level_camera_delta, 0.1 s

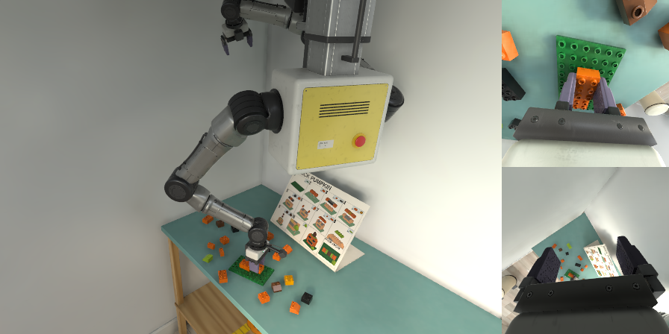R -51 141 1421, 12 85 52, 91 -30 28, 94. L 42 909 961, 0 100 0, -52 0 -86, 31. Base. Camera 947, 1 44 90, 100 -2 0

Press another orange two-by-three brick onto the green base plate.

L499509501500500500469 B500500500
